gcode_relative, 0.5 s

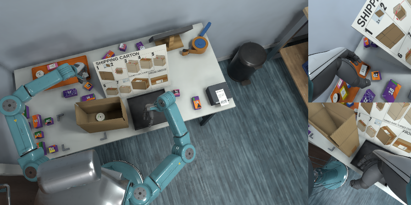R 457 -171 982, -72 4 -69, 60 54 -59, 53, tips 15 13 124, 21 81 125, 4 81 125. L 623 267 971, -17 0 -99, -98 -14 16, 63, tips 15 -8 124, 21 -86 125, 4 -86 126. Base. Camera 200 -288 2226, 28 8 -96, 26 -97 -1

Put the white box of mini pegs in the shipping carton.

T2 G91 G1 X37.6 Y41.8 Z-59.4 A-3.8 B-5.3 C18.9 S63.2
